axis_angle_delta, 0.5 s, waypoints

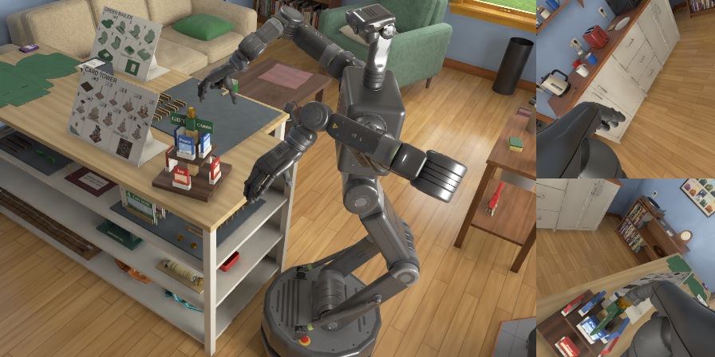R 481 -94 368, 1 0 -100, 100 1 1, 96, tips 15 -11 123, 24 103 125, 6 105 126, -10 41 66, -22 39 59. L 276 429 415, 0 0 -100, -86 -51 0, 96, tips 15 12 123, 21 -106 124, 4 -106 125, -13 -107 122, -28 -104 102. Base. Camera 266 1403 1183, 1 -80 -60, -100 -7 7

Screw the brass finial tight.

right position: -6.1 1.1 -1.6; rotation: -0.21 0.98 -0.06 0.5; thumb: 0.0 -0.1 0.0; index: 0.0 0.3 -0.1; middle: 0.0 0.2 0.0; ring: 0.0 0.0 0.0; little: 0.1 0.0 -0.1
left position: 0.0 0.0 0.0
base: 0.0 0.0 0.0
